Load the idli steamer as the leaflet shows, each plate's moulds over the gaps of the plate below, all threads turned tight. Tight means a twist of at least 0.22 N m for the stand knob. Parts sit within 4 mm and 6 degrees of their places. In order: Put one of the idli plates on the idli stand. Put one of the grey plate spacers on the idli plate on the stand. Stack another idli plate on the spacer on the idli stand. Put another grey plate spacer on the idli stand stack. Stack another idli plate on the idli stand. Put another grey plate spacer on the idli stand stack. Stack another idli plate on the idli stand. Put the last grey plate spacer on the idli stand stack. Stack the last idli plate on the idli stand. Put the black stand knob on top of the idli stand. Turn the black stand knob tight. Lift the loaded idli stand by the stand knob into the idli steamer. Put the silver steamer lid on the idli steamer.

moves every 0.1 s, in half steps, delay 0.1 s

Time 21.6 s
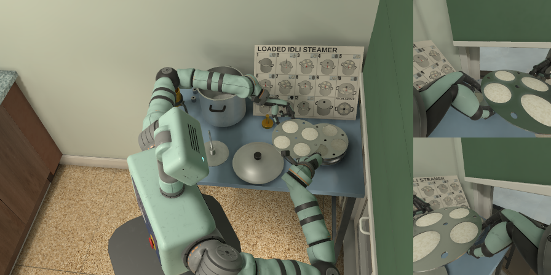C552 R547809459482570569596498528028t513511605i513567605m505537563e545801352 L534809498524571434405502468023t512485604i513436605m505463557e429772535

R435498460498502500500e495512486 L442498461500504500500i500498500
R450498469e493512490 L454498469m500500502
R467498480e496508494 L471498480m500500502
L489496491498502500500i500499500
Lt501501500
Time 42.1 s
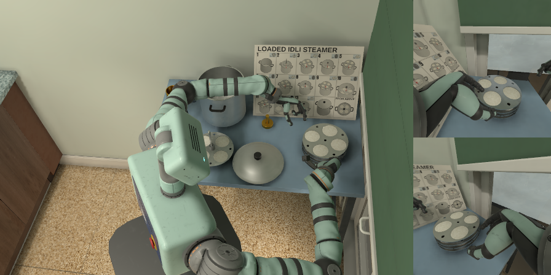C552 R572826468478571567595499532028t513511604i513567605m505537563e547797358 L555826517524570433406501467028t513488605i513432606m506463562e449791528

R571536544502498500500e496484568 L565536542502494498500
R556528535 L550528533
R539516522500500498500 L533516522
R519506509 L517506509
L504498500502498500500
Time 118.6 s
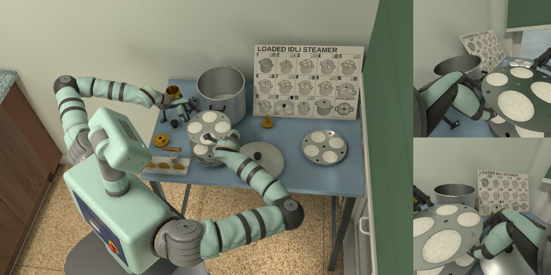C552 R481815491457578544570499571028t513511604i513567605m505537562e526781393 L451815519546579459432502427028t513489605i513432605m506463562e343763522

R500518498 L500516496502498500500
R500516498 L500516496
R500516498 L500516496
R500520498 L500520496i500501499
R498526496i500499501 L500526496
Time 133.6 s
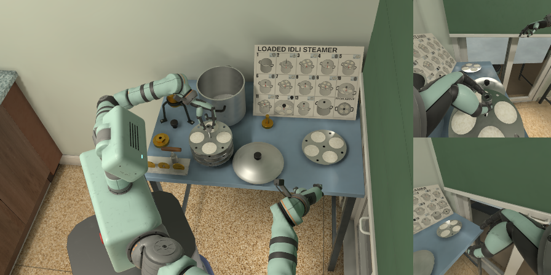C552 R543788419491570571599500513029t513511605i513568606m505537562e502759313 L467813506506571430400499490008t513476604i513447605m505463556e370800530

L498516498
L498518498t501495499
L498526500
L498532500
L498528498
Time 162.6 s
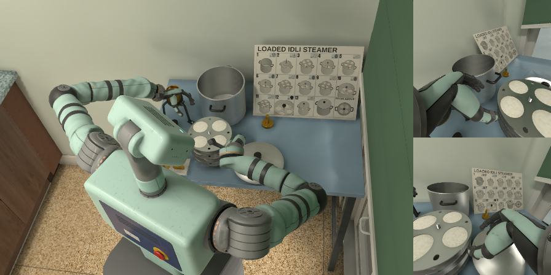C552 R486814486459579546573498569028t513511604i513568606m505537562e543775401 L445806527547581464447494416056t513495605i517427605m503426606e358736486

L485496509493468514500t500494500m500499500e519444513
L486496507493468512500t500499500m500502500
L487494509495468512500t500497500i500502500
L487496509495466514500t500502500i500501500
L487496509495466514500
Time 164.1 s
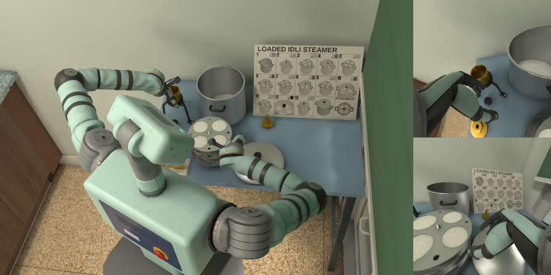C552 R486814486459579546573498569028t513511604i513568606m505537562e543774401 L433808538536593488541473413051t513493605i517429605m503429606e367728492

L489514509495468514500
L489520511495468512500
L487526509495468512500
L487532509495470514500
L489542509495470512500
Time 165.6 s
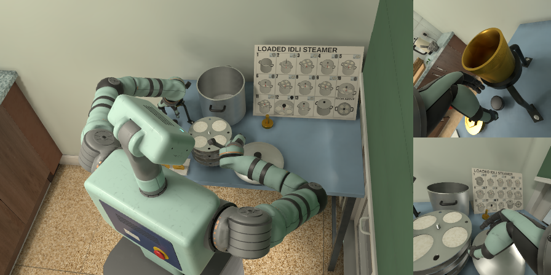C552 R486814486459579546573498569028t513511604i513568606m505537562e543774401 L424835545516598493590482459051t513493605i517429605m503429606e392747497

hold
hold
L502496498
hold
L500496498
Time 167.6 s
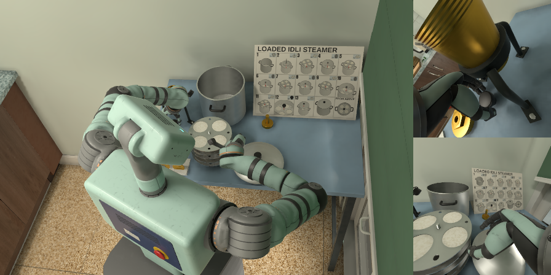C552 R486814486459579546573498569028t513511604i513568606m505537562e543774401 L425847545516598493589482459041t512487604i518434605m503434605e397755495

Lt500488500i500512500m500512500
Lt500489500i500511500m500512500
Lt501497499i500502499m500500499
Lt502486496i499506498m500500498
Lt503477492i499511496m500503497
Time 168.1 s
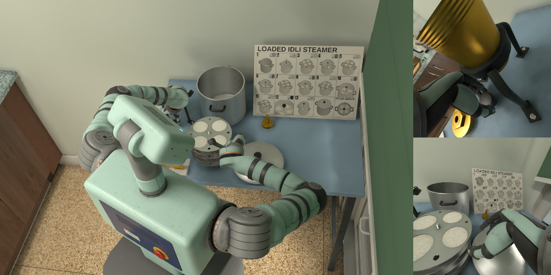C552 R486814486459579546573498569028t513511604i513568606m505537562e543774401 L425847545516598493589482459028t513481605i518440605m503441605e397755495

Lt502476492i499515496m500506498
Li499517495m500509498
Li499518495
hold
hold
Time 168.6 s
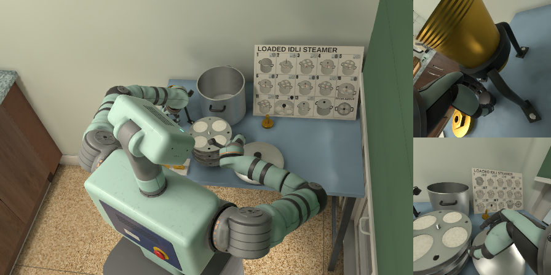C552 R486814486459579546573498569028t513511604i513568606m505537562e543774401 L425847545516598493589482459026t512479604i517440605m503441605e397755495

L502478496e498482506
L504458496500504500500
L508444492500514500500
L513434485500522500500
L517430481500530500500
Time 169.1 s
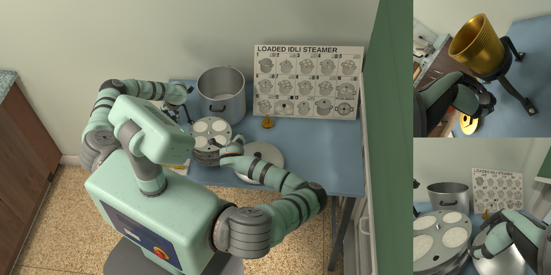C552 R486814486459579546573498569028t513511604i513568606m505537562e543775401 L427836543515598491585482450026t512479604i517441605m503441605e392746497

L521428479500534500500
L523426477500536500500
L525428476498536500500
L525434476498536500500
L526440472498534500500
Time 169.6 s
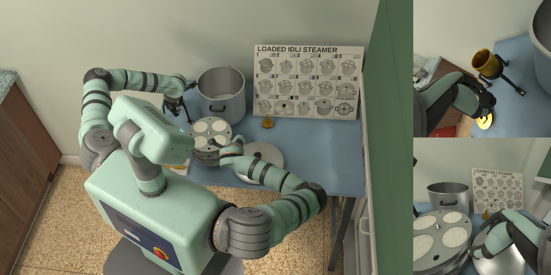C552 R486814486459579546573498569028t513511604i513568606m505537562e543775401 L433817537512598487563482425026t512479604i517441605m503441605e384733497

L532450468500534500500
L538460464500536500500
L544470457500536502500
L547478453500536500500
L551488451498536500500
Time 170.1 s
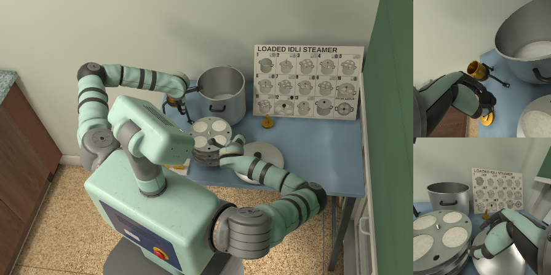C552 R486814486459579546573498569028t513511604i513568606m505537562e543775401 L444808527506599484534483408026t512479604i517441605m503441605e383729497

L553494449498534500500e528498506
L555496447500534500500e532502506
L557496444500536500500
L557494444500536500500
L553500445500534500500
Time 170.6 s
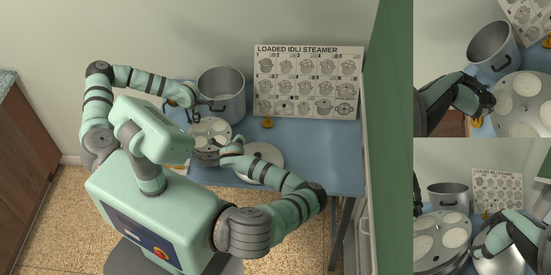C552 R486814486459579546573498569028t513511604i513568606m505537562e543775401 L459807513500598483502483402026t512479604i517441605m503441605e391729499

L545496453498530498500
L536496464498524498500
L521498479500514500500
hold
hold
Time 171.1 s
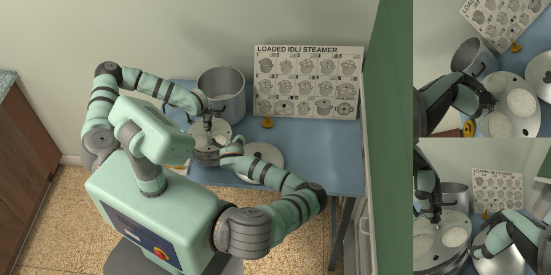C552 R486814486459579546573498569028t513511604i513568606m505537562e543775401 L467808505497598483484482403026t512479604i517441605m503441605e395731499

hold
hold
hold
L498496496t501477493
hold
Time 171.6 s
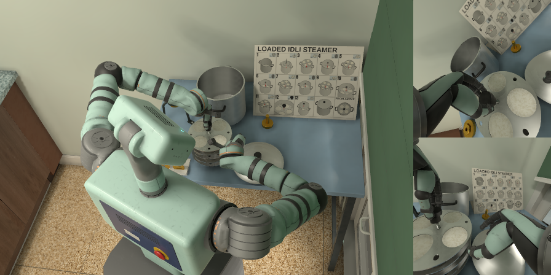C552 R486814486459579546573498569028t513511604i513568606m505537562e543775401 L466808505497598482484482403026t512479604i517441605m503441605e395731499

hold
L500498498
hold
hold
L502502496506500498500
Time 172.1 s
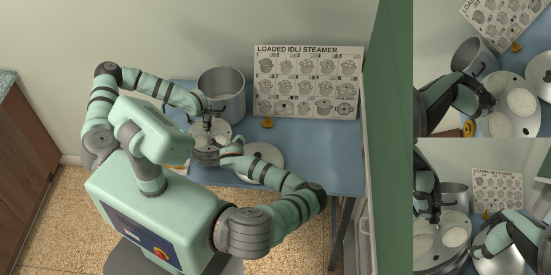C552 R486814486459579546573498569028t513511604i513568606m505537562e543775401 L466808505497598482484482403026t511480604i517441605m503441605e395731499

L504510494512500495500
L504512494508500496500
L502512496
L500514496
L500512498
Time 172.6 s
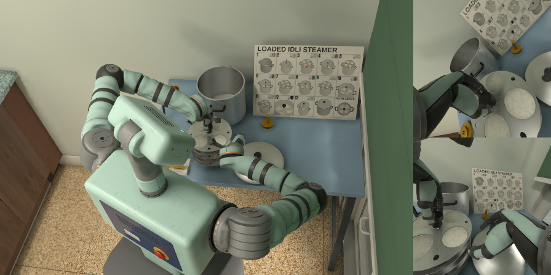C552 R486814486459579546573498569028t513511604i513568606m505537562e543775401 L467812505499599487483488402026t511480604i517441605m503441605e396734499

L500506498t504477492i500516495
hold
hold
hold
L502500498500538500500
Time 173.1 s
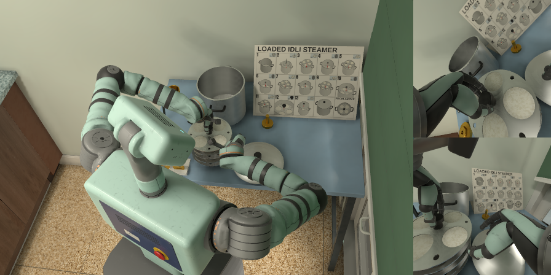C552 R486814486459579546573498569028t513511604i513568606m505537562e543775401 L467813505499599488483488402026t511480604i518441605m503442605e396735499

L502500496500580500500e456492497
L500500496500600500500
L500500496500606500500
L498500494500602500500
L498502494498594500500e502466500
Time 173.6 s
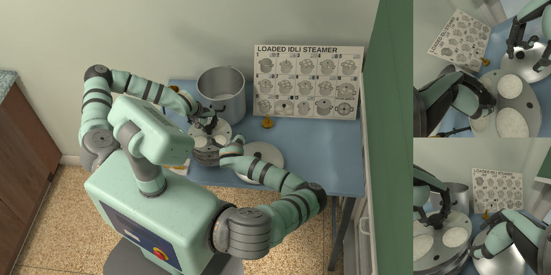C552 R486814486459579546573498569028t513511604i513568606m505537562e543775401 L467813505490599493414487450026t512480604i518441605m503442605e386731498

L498502496498590500500
L498500498500586500500e508504502
L498500498500584500500e496546500
L498500496500594500500
L498500498498604500500
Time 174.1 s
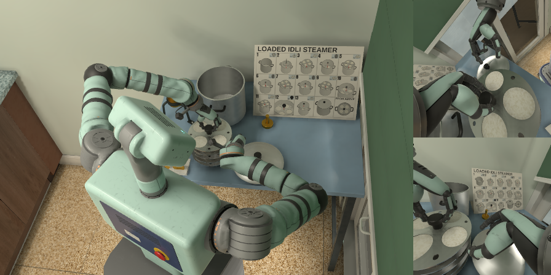C552 R486814485459579546573498569028t513511604i513568606m505537562e543775401 L466813505487599503406487531026t512480604i518441605m503442605e387734498

L498500498498610500500
L498500498500610498500
L498500498500610500500e570522500
L498500498500610502500
L498500500500608502500
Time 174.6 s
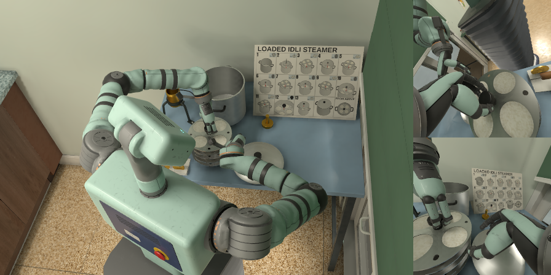C552 R486814486459579546573498569028t513511604i513568606m505537562e543775401 L466813505496599511478488597026t513479604i519441605m502442605e402742498

L498500500500608500500
L498500500500610500500e564500492
L498500500502610502500
L500500502502610502500
L500500502500610500500
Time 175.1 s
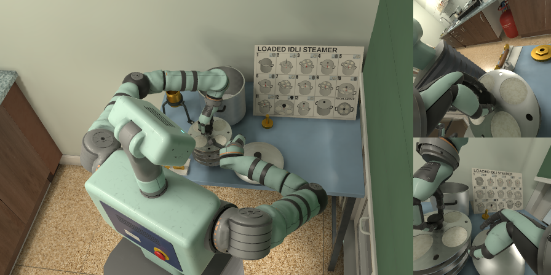C552 R486814485459579546573498569028t513511604i513568606m505537562e543775401 L466813505508599509572488568026t513479604i519441605m502442605e416743496

L500500502500608500500
L500500502502608500500
L502500500502610500500
L502500500502608500500
L502500500500602500500
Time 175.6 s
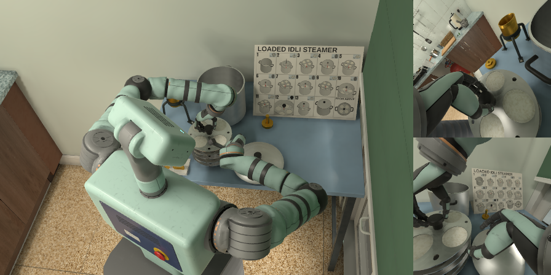C552 R486814485459579546573498569028t513511604i513568606m505537562e543775401 L467813505513599498596487474026t512479604i519441605m502441605e414747496

L502498500500590500500
L502498500502554500500
hold
hold
Lt502483496i498513497m501506498
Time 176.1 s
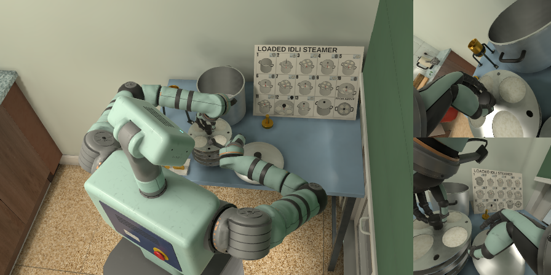C552 R486814485459579546573498569028t513511604i513568606m505537562e543775401 L467813505511599494577488437026t512479604i519441605m502441605e408752496

Lt501494499i499504499m501502499
Lt500501500i501500500m500499500
Lt500501500i501499500m500499500
Lt500501500i501498500m500498500
Lt501502500i500498500m500498500
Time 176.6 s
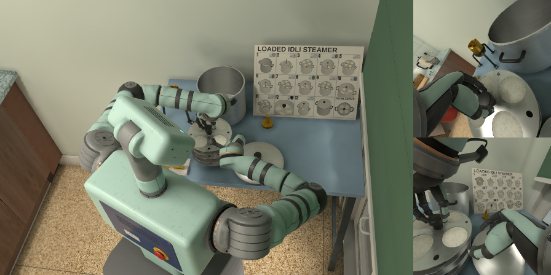C552 R486814486459579546573498569028t513511604i513568606m505537562e543775401 L467813505511599494577488437030t511482604i519439605m502439605e408752496

Lt501506500i500495500m500494500
Lt501507500i499494500m501492500
Lm501495500
hold
L500498496500494500500
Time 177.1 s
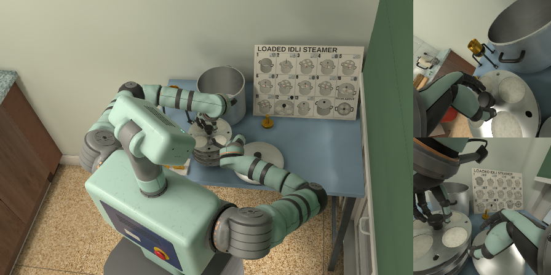C552 R486814486459579546573498569028t513511604i513568606m505537562e543775401 L467813505511599494577488437044t512489604i518433605m503432605e408752496

L498498496500462500500
L498496498498428500500
L500496498498408500500
L500496496500402500500
L498496496500400498500
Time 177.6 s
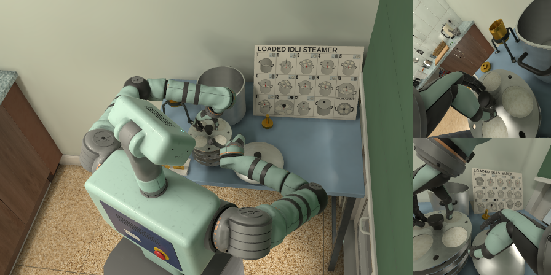C552 R486814486459579546573498569028t513511604i513568606m505537562e543775401 L467813505513599501599487498044t512489604i518432605m503432605e416745496

L498496496500400498500
L498496496500400500500
L498496496500400500500
L500496496502400498500
L500498496502400498500
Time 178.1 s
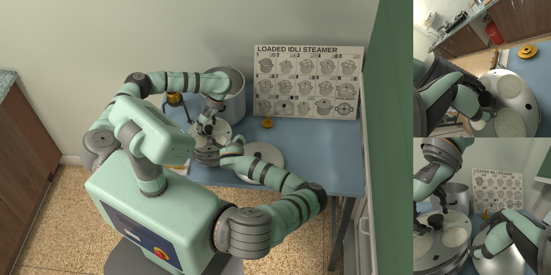C552 R486814486459579546573498569028t513511604i513568606m505537562e543775401 L467813505507599512557486581044t512489604i518432605m503432605e414743497

L500498496500400498500
L500496496500400498500
L500496496500400500500
L500496498502400500500e442490503
L500498498502400500500
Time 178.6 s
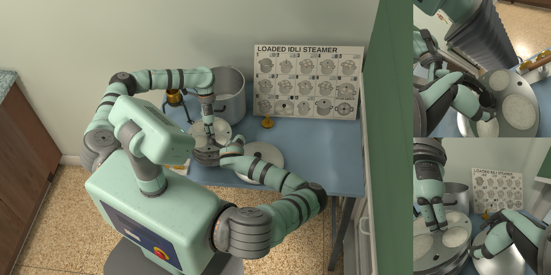C552 R486814486459579546573498569028t513511604i513568606m505537562e543775401 L466813505493599513466485593044t512489604i518432605m503432605e400742499

L502498498502400498500
L502498498502402498500e450476499
L500498498502402500500
L500496498502400500500
L502496498500400500500
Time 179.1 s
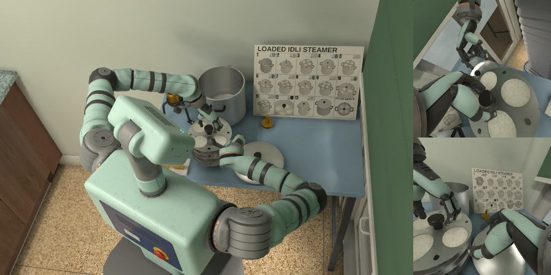C552 R486814486459579546573498569028t513511604i513568606m505537562e543775401 L466813505484599504404484525044t512489604i518432605m503432605e388734498

L502496498500402500500
L502496498500402500500
L502496498500400500500
L500496500502398500500
L500496500502398500500
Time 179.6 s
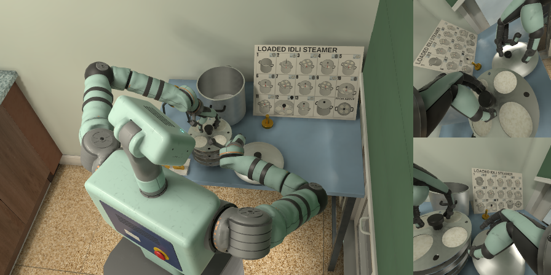C552 R486814486459579546573498569028t513511604i513568606m505537562e543775401 L466813505487598489424483437044t512489604i518432605m503432605e388731498

L500496500500398500500
L500496500500398500500
L498496498500398502500e560498504
L498496498500404502500
L498496498500412502500
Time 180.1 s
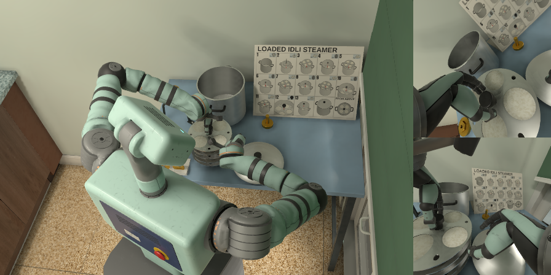C552 R486814486459579546573498569028t513511604i513568606m505537562e543775401 L467813505502598482507482402044t512489604i518432605m503432605e401732499

L498496498500444502500
L500498496500480502500
hold
hold
Lt500497500i500502500m500502500
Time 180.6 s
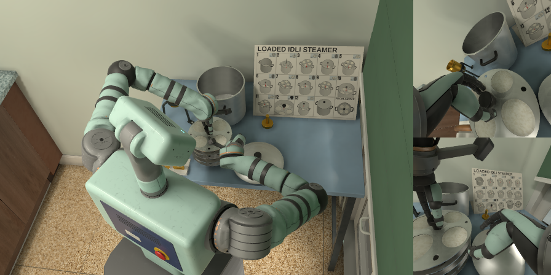C552 R486814486459579546573498569028t513511604i513568606m505537562e543775401 L466813505506598483531482407044t512489604i518432605m503432605e406731499

L500496498t500492500i500508500m500508500
Lt500488500i500512500m500512500
Lt500489500i500512500m500512500
Lt500498500i500507500m500506500
Lt501493498i500505498m500500499
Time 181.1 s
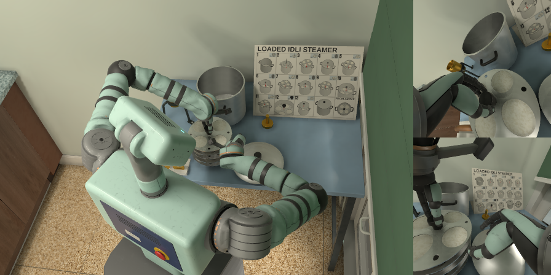C552 R486814486459579546573498569028t513511604i513568606m505537562e543775401 L466813506505598483531483407028t512482605i518441606m503442606e406731499

Lt502483495i499510496m500502497
Lt502476492i499514495m501505497
L500496496500504500500t502477493
L500496498500536500500t502477493i499516495m500508498
L502498498500574500500i499517495
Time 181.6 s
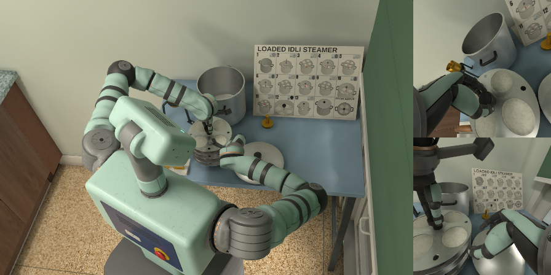C552 R486814486459579546573498569028t513511604i513568606m505537562e543775401 L467813505503598483520482404026t513480604i518441605m503442605e404732499

L502498498500596500500
L502498498500604500500m501507498e442500497
L502498496500608500500
L500498496498610500500
L500498496498610500500
